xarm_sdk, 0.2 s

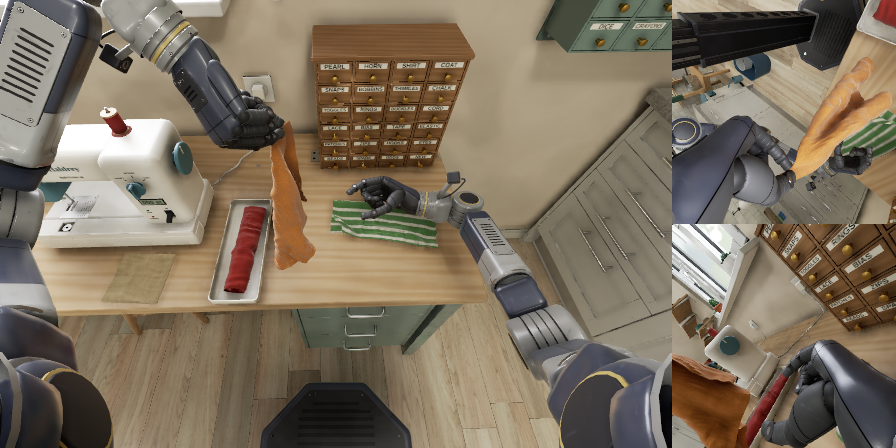R 535 -53 373, -39 92 -9, 92 39 0, 39, tips 15 9 124, 15 84 126, 6 44 75, -10 40 66, -21 39 60. L 460 86 634, 44 -70 -56, 85 12 52, 0, tips 15 -40 123, 17 -54 124, 6 -45 63, -10 -43 56, -22 -42 51. Base. Head 0 55. Camera 106 0 904, 57 0 -82, 0 -100 0
right.set_servo_cartesian([534.8, -52.5, 372.8, 178.1, -85.0, 114.8])
right.set_gripper_position(349)
right.move_thumb(15.2, 9.4, 124.5)
right.move_index(14.9, 83.7, 125.6)
right.move_middle(6.4, 43.9, 74.7)
right.move_ring(-10.1, 39.8, 65.9)
right.move_little(-21.4, 39.1, 59.6)
left.set_servo_cartesian([460.3, 85.6, 634.1, 137.4, 40.1, 67.0])
left.set_gripper_position(0)
left.move_thumb(15.2, -40.1, 122.7)
left.move_index(16.6, -53.6, 123.8)
left.move_middle(6.4, -44.7, 63.1)
left.move_ring(-10.1, -42.7, 55.8)
left.move_little(-21.9, -42.0, 50.8)
base.move(0.0, 0.0, 0.0)
head.move(0.0, 55.1)

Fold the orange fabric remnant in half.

right.set_servo_cartesian([530.0, -50.7, 372.5, 179.2, -85.1, 116.6])
right.move_thumb(15.4, 9.1, 124.5)
right.move_index(14.9, 83.9, 125.6)
right.move_middle(6.4, 43.8, 74.7)
right.move_ring(-10.4, 40.0, 65.9)
right.move_little(-21.0, 39.1, 59.7)
left.set_servo_cartesian([452.7, 79.1, 633.9, 137.1, 40.0, 62.9])
left.move_thumb(16.3, -52.0, 118.1)
left.move_index(18.6, -42.0, 118.9)
left.move_middle(6.4, -44.7, 62.9)
left.move_ring(-10.5, -42.4, 56.0)
left.move_little(-21.6, -42.0, 50.9)
base.move(-0.1, 0.1, 0.0)
